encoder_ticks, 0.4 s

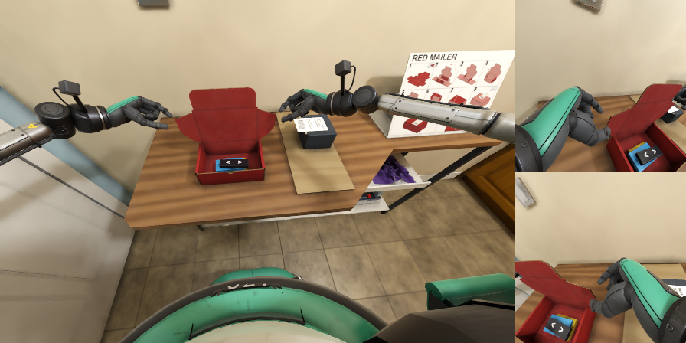R joints 87 64 -98 99 120 -17 27, 569 -140 994, 0 82 -58, 100 0 0, 20, tips 15 22 125, 15 71 126, 6 44 74, -10 41 66, -21 39 59. L joints 61 68 -67 90 -42 31 173, 569 224 994, 1 -82 -57, -99 7 -12, 18, tips 15 -23 125, 15 -70 126, 6 -44 75, -10 -40 66, -22 -39 59. Torso joints 282. Base. Head -6 49. Camera 113 -7 1327, 58 -6 -81, -10 -100 1
3041,2772,934,3169,3418,1854,2352,20,15,22,125,15,71,126,6,44,74,-10,41,66,-21,39,59,2739,2825,1290,3070,1570,2403,4018,18,15,-23,125,15,-70,126,6,-44,75,-10,-40,66,-22,-39,59,282,0,0,2048,1984,2609

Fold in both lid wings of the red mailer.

3109,2720,842,3183,3332,1921,2479,19,15,23,125,15,70,126,6,44,74,-10,41,66,-22,39,59,3158,2810,776,3137,1755,2253,4028,18,15,-24,124,15,-70,126,6,-44,75,-10,-40,66,-21,-39,59,283,0,0,2048,1984,2609
